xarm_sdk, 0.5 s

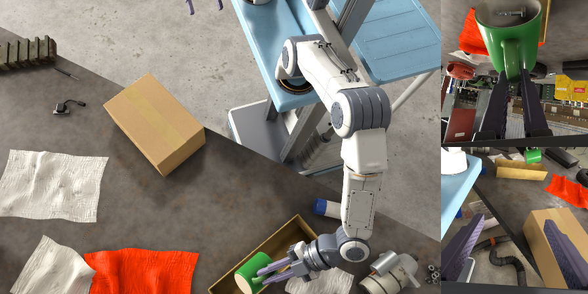R 496 -60 362, 0 89 -45, 98 8 16, 80. L 560 696 203, 79 7 -60, -25 95 -21, 14. Camera 661 649 1066, -10 -35 -93, -96 29 0
right.set_servo_cartesian([495.9, -59.9, 362.5, 160.2, -61.4, 112.4])
right.set_gripper_position(850)
left.set_servo_cartesian([559.5, 696.3, 203.1, -160.7, 50.3, -150.3])
left.set_gripper_position(147)

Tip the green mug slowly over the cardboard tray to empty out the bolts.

right.set_servo_cartesian([495.7, -60.2, 362.6, 160.2, -61.4, 112.4])
left.set_servo_cartesian([539.1, 692.7, 207.1, -153.8, 59.6, -143.5])
left.set_gripper_position(0)
